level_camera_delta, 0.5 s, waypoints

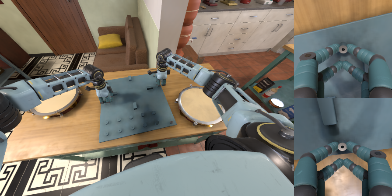R 95 527 498, 0 100 0, -9 0 100, 10, tips 18 -14 130, 19 12 130, -19 7 128, -19 -6 128. L -249 527 359, 0 100 1, 0 -1 100, 8, tips 18 13 130, 19 -12 129, -19 -5 127, -19 5 127. Base. Head -18 54. Camera 553, 0 82 58, 100 0 0

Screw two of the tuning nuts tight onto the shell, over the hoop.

R502487499500499501490t500516494i500476488m500480489r500520489 L511465502500481500492t500487494i500522489m500515492r500485492 B500500500
